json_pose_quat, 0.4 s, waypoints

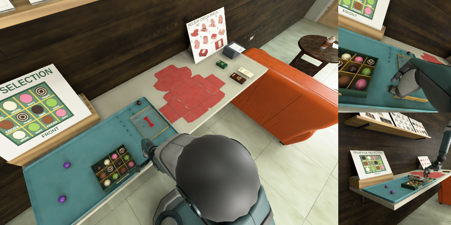R -3 475 74, -28 9 -96, 29 96 0, 2, tips 15 34 124, 16 60 125, 6 43 74. Base. Head 55 58. Camera -19 229 797, 30 43 -85, 82 -57 0
{"arm": {"position": [-0.003, 0.475, 0.074], "rotation": [0.147, -0.146, -0.978, -0.022], "gripper": 0.002, "thumb": [0.015, 0.034, 0.124], "index": [0.016, 0.060, 0.125], "middle": [0.006, 0.043, 0.074]}, "base": [0.000, 0.000, 0.000], "head": [0.959, 1.014]}

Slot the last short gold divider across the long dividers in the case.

{"arm": {"rotation": [0.145, -0.147, -0.978, -0.022], "thumb": [0.015, 0.035, 0.124], "index": [0.015, 0.060, 0.125], "middle": [0.006, 0.043, 0.075]}, "base": [0.071, 0.002, 0.056], "head": [0.957, 1.014]}
